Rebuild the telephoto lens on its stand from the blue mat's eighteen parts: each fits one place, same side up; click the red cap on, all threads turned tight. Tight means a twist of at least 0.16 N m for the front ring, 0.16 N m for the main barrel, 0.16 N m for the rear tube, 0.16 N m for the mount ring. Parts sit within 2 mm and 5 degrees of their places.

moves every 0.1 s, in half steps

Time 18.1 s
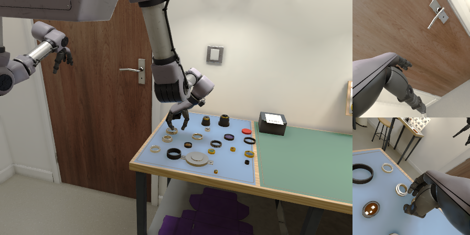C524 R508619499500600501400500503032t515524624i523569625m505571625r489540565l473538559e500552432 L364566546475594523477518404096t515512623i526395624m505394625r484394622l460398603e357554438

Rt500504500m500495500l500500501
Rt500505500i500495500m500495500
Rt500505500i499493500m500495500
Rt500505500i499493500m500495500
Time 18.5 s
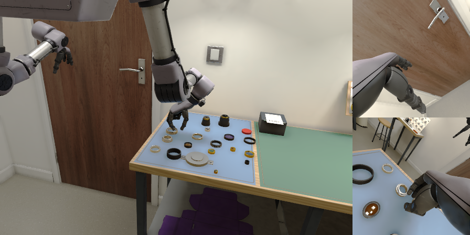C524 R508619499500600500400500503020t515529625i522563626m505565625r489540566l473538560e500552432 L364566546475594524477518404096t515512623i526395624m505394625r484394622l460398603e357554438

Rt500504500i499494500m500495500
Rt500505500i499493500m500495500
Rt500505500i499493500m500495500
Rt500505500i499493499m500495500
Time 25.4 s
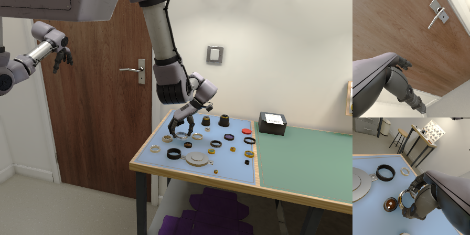C524 R514622486501600501402501479050t515515624i524581625m505580625r488543556l472540551e503552426 L364566546475594524477518404096t515512623i526395624m505394625r484394622l460398603e357554438

R548492396499476502500
R548494398500476500500
R540496413500480500500
R534498429498484499500
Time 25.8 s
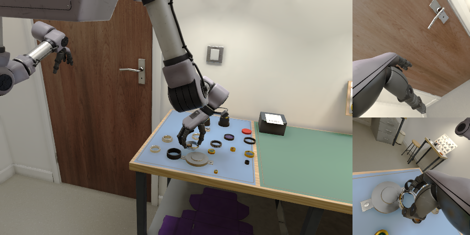C524 R524621465500600502407501463050t515515624i524581625m505580625r488543556l472540551e512549409 L364566546475594523477518404096t515512623i526395624m505394625r484394622l460398603e357554438

R527504446498488499500
R518510464500492500500
R507514481
R503514493
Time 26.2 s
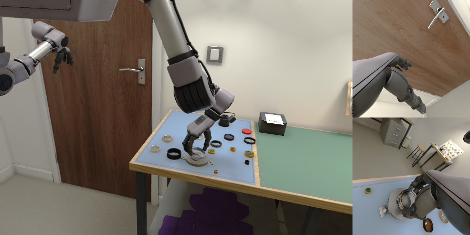C524 R528622456501600501410501457050t515515624i524581625m505580625r488543556l472540551e515546403 L364566546475594524477518404096t515512623i526395624m505394625r484394622l460398603e357554438

R501510498
hold
Rt500515498
hold
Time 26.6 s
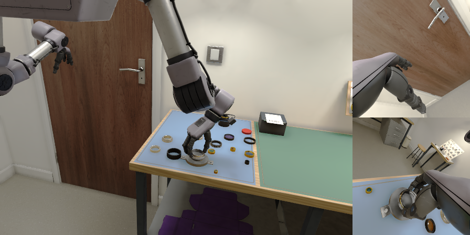C524 R528624456501600501410501457050t515515624i524581625m505580625r488543556l472540551e515547403 L364566546475594524477518404096t515512623i526395624m505394625r484394622l460398603e357554438

hold
hold
hold
R498502499502498494500
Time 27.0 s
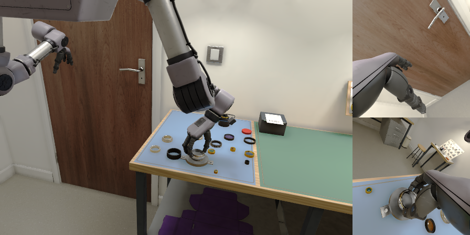C524 R528624456501600501410502457050t514515624i524581625m505580625r488543556l472540551e515547403 L364566546475594524477518404096t515512623i526395624m505394625r484394622l460398603e357554438

R496504499504498489500
R496506499
R501508498
R502506501
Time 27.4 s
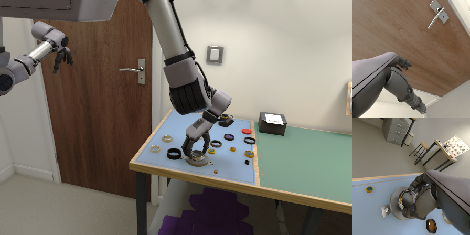C524 R528625456505600503410506456050t514515624i524581625m505580625r488543556l472540551e512547402 L364566546475594524477518404096t515512623i526395624m505394625r484394622l460398603e357554438

R500506500
R500504500
R500504500t503517497i499491499m500492499
hold
R500504500
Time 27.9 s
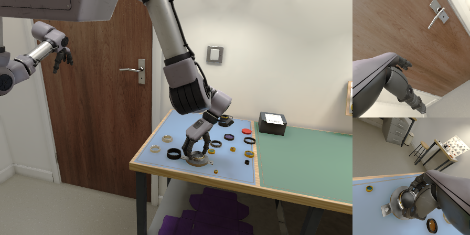C524 R528626456505600503410506456050t514515624i524580625m505579625r488543556l472540551e512548402 L364566546475594524477518404096t515512623i526395624m505394625r484394622l460398603e357554438

hold
hold
R500504500501548498500
R500504500501596498500
R501502498500612500500
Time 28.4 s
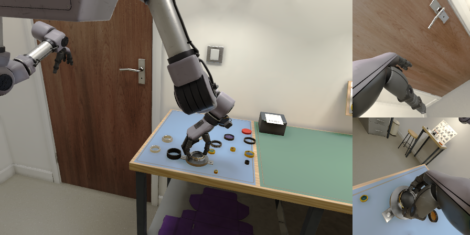C524 R528626456507600501401507489050t514515624i524580625m505579625r488543556l472540551e517544396 L364566546475594524477518404096t515512623i526395624m505394625r484394622l460398603e357554438

R501502498502614501500
R503502499502614501500
R503502499502612501500
R501502498503612499500
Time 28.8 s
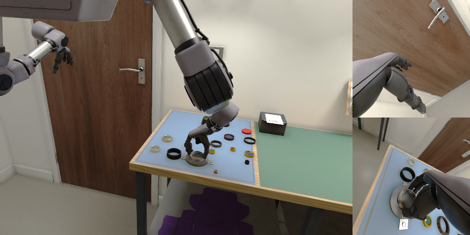C524 R528626456506600495426508567049t515515624i524581625m505579625r488543556l472540551e521535380 L364566546475594524477518404096t515512623i526395624m505394625r484394622l460398603e357554438

R501504496503614499500
R501502496503608499500
R501502498501602498500
R499504497501596498500
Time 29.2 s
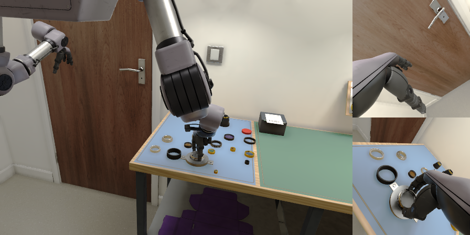C524 R528626456501600492498508600049t515516624i524581625m505579625r488543556l472540551e505536370 L364566546475594524477518404096t515512623i526395624m505394625r484394622l460398603e357554438

R499502497501596498500
R499502497501596498500
R499504497501602498500
R499504497501608498500
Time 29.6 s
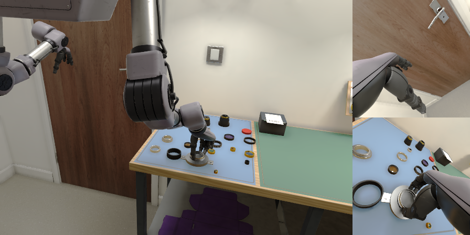C524 R528626456495600494566508575049t515515624i524581625m505579625r488543556l472540551e487542372 L364566546475594524477518404096t515512623i526395624m505394625r484394622l460398603e357554438

R499502497499610497500
R499502497499614497500
R501502498499614497500
R501502498499616497500
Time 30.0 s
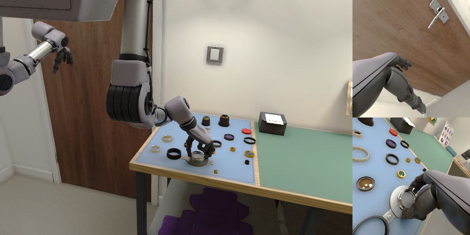C524 R528626455493600500600507501049t515515624i524580625m505579625r488543556l472540551e476548385 L364566546475594524477518404096t515512623i526395624m505394625r484394622l460398603e358554438

R498502499498614499500
R498502499498598499500
R500502500498556499500
hold
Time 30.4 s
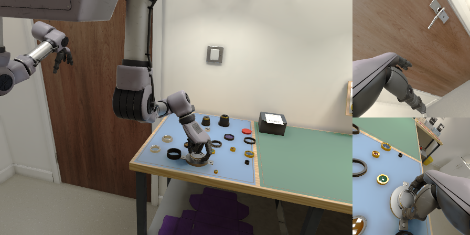C524 R528626456494600504579507439049t514515624i523580625m505579625r488543556l472540551e476553398 L364566546475594524477518404096t515512623i526395624m505394625r484394622l460398603e358554438

R501502498498504499500
hold
hold
Rt501511499i500494500m500495499
R500502500499498502500t500503500i500499500m500499500
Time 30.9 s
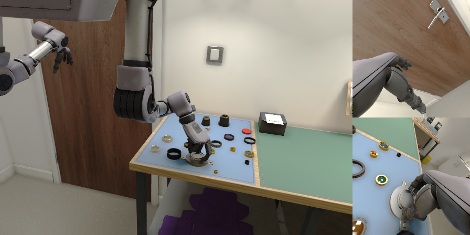C524 R528626455495600504578507438050t514515624i523580625m505579625r488543556l472540551e476553399 L364566546475594524477518404096t515512623i526395624m505394625r484394622l460398603e357554438

Rt500499500i500501500m500501500
R500502500498492499500
R501504503497454492500t500499500i500501500m500501500
R501504503497414486500i500501500m500501500
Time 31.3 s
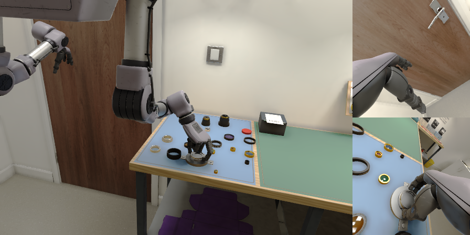C524 R528626456496600502587505451054t514512624i524581625m505581626r488543556l472540551e475553397 L364566546475594524477518404096t515512623i526395624m505394625r484394622l460398603e357554438

R498504499497394490500t500497500i500504500m500504500
R499502497500386496500t500496500i501505500m500506500r500499504l500499503
R500500500503388499500t501495500r500499505l500499504
R498500499502388501500t501497500i500501500m500502500r500499506l500499504
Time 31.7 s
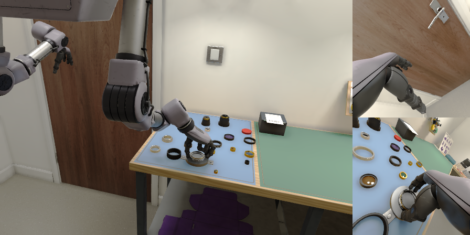C524 R528627456500600499595500530064t514507624i524586625m505586626r488542559l472539553e476546380 L364566546475594524477518404096t515512623i526395624m505394625r484394622l460398603e357554438

R498498499502394501500t501500500r500499505l500499505
R500498500504404501500t500501500r500499505
R500498500502410501500l500499503
R500498500502416501500r500499502l500499502
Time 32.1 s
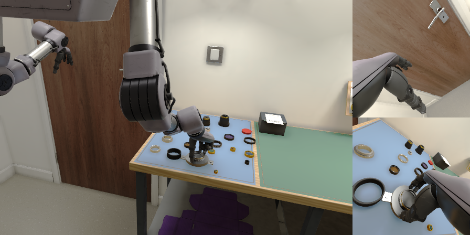C524 R528627456501600499549501587064t515507624i524586625m505586625r489541565l473538558e489540370 L364566546475594523477518404096t515512623i526395624m505394625r484394622l460398603e357554438

R500498500501420503500
R500498500499418502500
R499498502499416502500
R499498502501410503500
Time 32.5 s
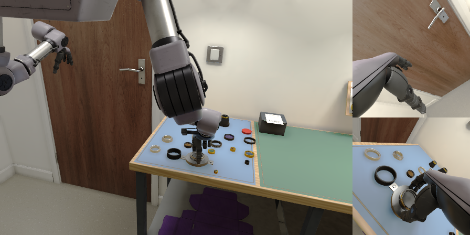C524 R528627456501600499489501599064t515507624i524586625m505586625r489540566l473537559e507534369 L364566546475594524477518404096t515512623i526395624m505394625r484394622l460398603e357554438

R498498499499402504500
R498498499499396504500
R497498501499390504500
R498498499499388504500
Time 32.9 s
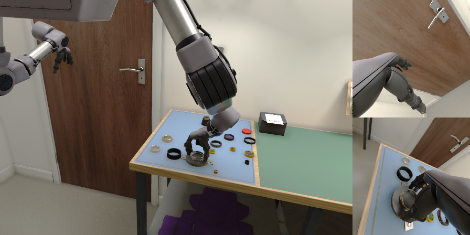C524 R528627455502600500423502563064t515507624i524586625m505586625r489540566l473537559e522534380 L364566546475594524477518404096t515512623i526395624m505394625r484394622l460398603e358554438

R500498500499388504500
R500498500499400504500
R499498502497440503500
R500498500497480501500
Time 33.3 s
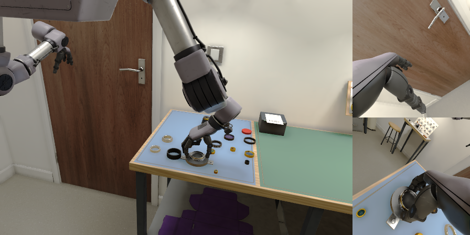C524 R527627456500600501400500501064t515507624i524586625m505586626r489540566l473537559e520542395 L364566546475594524477518404096t515512623i526395624m505394625r484394622l460398603e358554438

R501500498498496499500
hold
hold
Rt500503500i500498500m500498500
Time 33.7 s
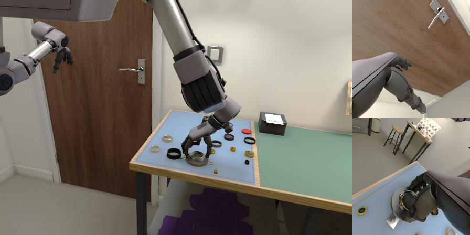C524 R528627455500600500400500499064t515507624i524586625m505586626r489540566l473537559e520542396 L364566546475594524477518404096t515512623i526395624m505394625r484394622l460398603e357554438

R500500500500502500500t500506500i500495500m500495500
Rm500495500
Rt500505500i500495500m500495500
R500500500500502500500t500499500i500495500m500495500
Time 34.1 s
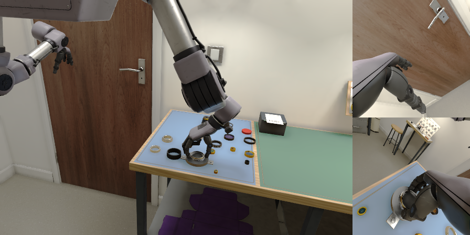C524 R528627455500600500400500500055t515511624i524581625m505581626r489540566l473537559e520542396 L364566546475594524477518404096t515512623i526395624m505394625r484394622l460398603e357554438

Rt500499500i500495500m500499500
R500500500500502500500t500505500i500499500m500498499
R502500501500502500500t501515499i500496500m500495499r500501498l500500498
R502500501500502500500t501523497i499492499m500491498r500500497
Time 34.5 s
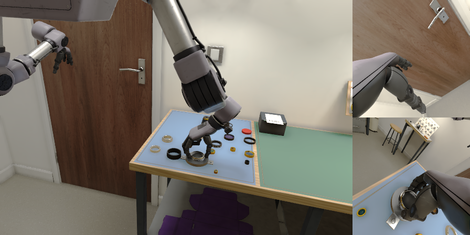C524 R528627455500600500400500501054t515511624i523580626m505580625r489540565l473537559e520542395 L364566546475594524477518404096t515512623i526395624m505394625r484394622l460398603e357554438

R500500500500510500500t501523497i499490499m500489498r500500497l500500497
R498500499500544500500t501523496i499488498m500487497r500500497
R497500501500582500500r500500497l500500498
R499500502500602500500r500500497l500500498
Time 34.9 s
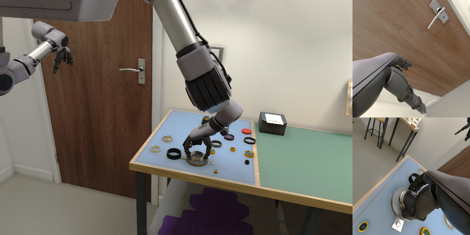C524 R528627455500600499406501533052t514513624i523579625m505580625r489540561l473537556e523538388 L364566546475594524477518404096t515512623i526395624m505394625r484394622l460398603e357554438

R501500503501610498500t502523496r500501497l500500498
R501500503503610499500
R502500501503608499500r500501497l500501498
R502500501503598499500
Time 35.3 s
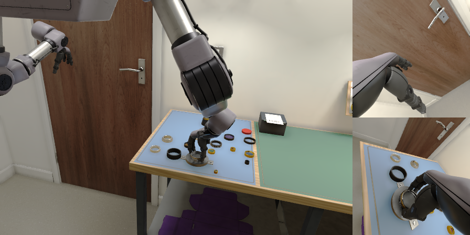C524 R527627456499600498460501592052t515513624i523579625m505580625r488541558l473538554e517532373 L364566546475594524477518404096t515512623i526395624m505394625r484394622l460398603e357554438

R502500501501592496500
R504500501501586496500r500501499l500501498
R502500501501582496500
R502500501501580496500
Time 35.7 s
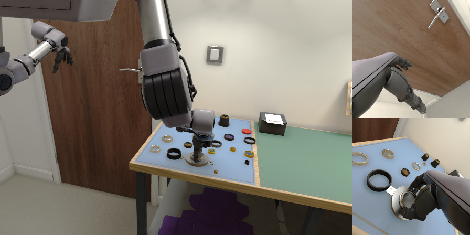C524 R528627456499600499526501597052t515513624i523579625m505580625r488542556l473539551e496537368 L364566546475594524477518404096t515512623i526395624m505394625r484394622l460398603e357554438

R502500501501582498500
R503502499499588497500
R503502499499594497500
R503500499499602497500
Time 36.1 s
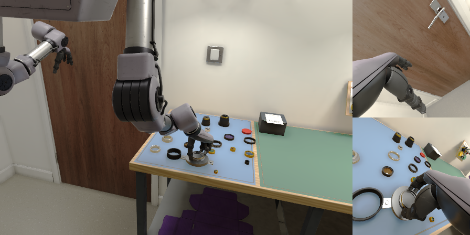C524 R528627456499600499580501561052t515513624i523579625m505580625r488542556l472539551e481543374 L364566546475594524477518404096t515512623i526395624m505394625r484394622l460398603e357554438

R503500497499610497500
R503500497499610497500
R503500497499612497500
R503500497499612497500
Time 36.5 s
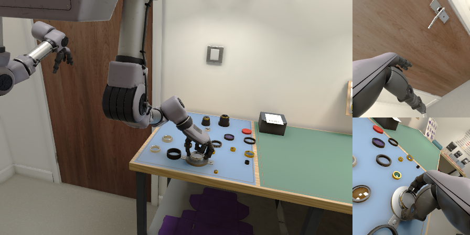C524 R528627456500600500598501480052t515512624i523579625m505579625r488542556l472539551e473550391 L364566546475594524477518404096t515512623i526395624m505394625r484394622l460398603e358554438

R501500496498598499500
R501500496498558499500
hold
R500502496497502501500
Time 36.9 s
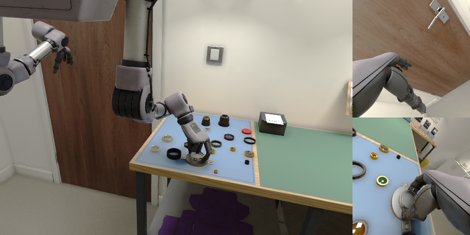C524 R528627456500600501578500438052t515512624i523578625m505579625r488542556l472539551e475554401 L364566546475594524477518404096t515512623i526395624m505394625r484394622l460398603e358554438

hold
hold
Rt501517498i500493499m500492498l500501500
Rt500505500i500498500m500498500
R499500497498496499500t500499500i500501500m500501500l500499500
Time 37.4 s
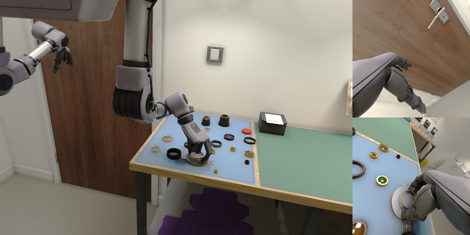C524 R528627456500600500578500438053t515511624i523579625m505580625r488542556l472540551e475554402 L364566546475594524477518404096t515512623i526395624m505394625r484394622l460398603e357554438

R499500497500488500500l500499500
R501502498500452500500i500501500m500501500
R500500500500414500500t499500500i500501500m500501500
R498500499500394500500t499498500i500503500m500503500
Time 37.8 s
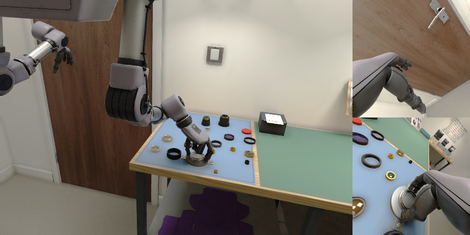C524 R528627456500600499597500478057t515509624i524581625m505581625r488542556l473539551e473552394 L364566546475594524477518404096t515512623i526395624m505394625r484394622l460398603e357554438

R500500500502386501500t500496500i501506500m500505500r500499503l500499503
R499498502502386501500r500498506l500499505
R499498502502390501500t500499500m500504500r500498507l500500506
R499498502502396501500m500502500r500499506l500500505
